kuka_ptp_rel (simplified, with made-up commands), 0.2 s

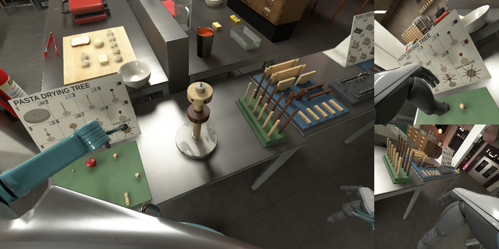R joints 19 80 -67 123 3 -52 114, 329 -378 194, 9 15 -98, 87 -49 0, 96, tips 15 -12 123, 21 106 124, 4 106 125. L joints -8 45 -18 111 -4 -84 94, 350 427 167, 8 5 -100, -47 -88 -8, 54, tips 15 -13 124, 21 -81 125, 4 -81 125. Torso joints 520. Base. Camera 89 19 768, 56 16 -81, 27 -96 0

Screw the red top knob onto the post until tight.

R: PTP_REL {A1 -0.01, A2 -0.04, A3 -0.01, A4 -0.10, A5 -0.02, A6 0.08, A7 0.00}
L: PTP_REL {A1 -3.12, A2 0.29, A3 2.62, A4 -4.94, A5 1.74, A6 2.31, A7 3.83}
L: GRIP(54.0)
